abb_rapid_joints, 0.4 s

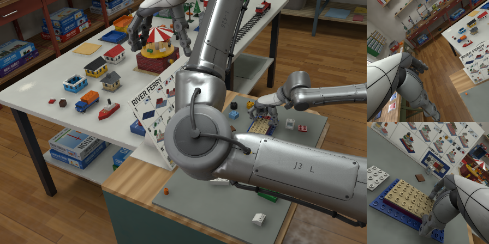R joints 0 51 -17 97 32 -46 28, 554 -511 45, 3 1 -100, 100 -8 3, 28, tips 15 21 119, 17 82 121, 7 48 68, -11 47 60. L joints 88 25 -39 94 52 -115 66, 672 0 599, 0 0 -100, -100 0 0, 104, tips 9 10 133, 25 -112 135, 6 -113 135, -11 -113 131. Torso joints 914. Base. Camera 293 661 957, 37 -71 -60, -90 -42 -6
T_ROB_R: MoveAbsJ [0.2,50.5,-16.5,96.6,31.6,-45.9,28.4], vmax, fine, tool0;
T_ROB_R: g_MoveTo 27.7;
T_ROB_R: Set_thumb [15.2,21.4,119.3];
T_ROB_R: Set_index [17.0,82.3,121.2];
T_ROB_R: Set_middle [6.6,48.2,67.8];
T_ROB_R: Set_ring [-10.8,46.8,60.4];
T_ROB_L: MoveAbsJ [88.0,24.7,-38.8,94.3,51.7,-115.2,66.5], vmax, fine, tool0;
T_ROB_L: g_MoveTo 103.7;
T_ROB_L: Set_thumb [8.8,9.9,133.1];
T_ROB_L: Set_index [24.9,-112.5,134.8];
T_ROB_L: Set_middle [6.5,-112.5,135.3];
T_ROB_L: Set_ring [-11.4,-113.3,131.3];
Set_torso [914.2];
Set_base [0.0,0.0,0.0];

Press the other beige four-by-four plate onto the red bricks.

T_ROB_R: MoveAbsJ [0.3,50.6,-16.8,97.0,31.6,-47.4,28.7], vmax, fine, tool0;
T_ROB_R: g_MoveTo 28.9;
T_ROB_R: Set_thumb [14.2,18.3,123.4];
T_ROB_R: Set_index [15.9,84.3,126.2];
T_ROB_R: Set_middle [6.6,48.1,77.1];
T_ROB_R: Set_ring [-10.7,42.9,69.1];
T_ROB_L: MoveAbsJ [88.3,24.6,-38.8,94.0,51.8,-115.2,66.4], vmax, fine, tool0;
Set_torso [912.5];
Set_base [0.0,-0.1,0.0];
